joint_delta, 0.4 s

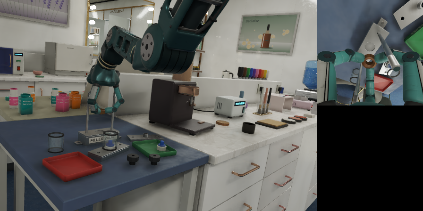R joints 44 33 69 11 -64 163, 486 -371 973, 0 0 -100, -87 49 0, 24, tips 0 -21 136, 16 9 135, -18 11 136. Torso joints 814. Camera 104 344 1160, 26 -95 -18, -95 -28 11

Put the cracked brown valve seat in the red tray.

R476466736494297528485t500518487i477487480m524487479
